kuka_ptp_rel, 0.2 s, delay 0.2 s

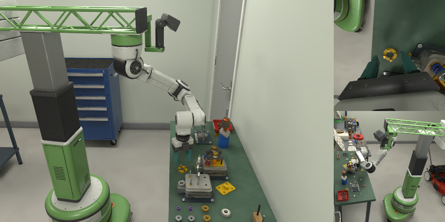R joints -53 60 110 121 -54 -91 -15, 607 -96 58, 0 0 -100, 86 51 0, 60. Torso joints 556. Base. Camera 694 -1088 807, -15 89 -44, 99 16 0

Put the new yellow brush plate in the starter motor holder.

; hold
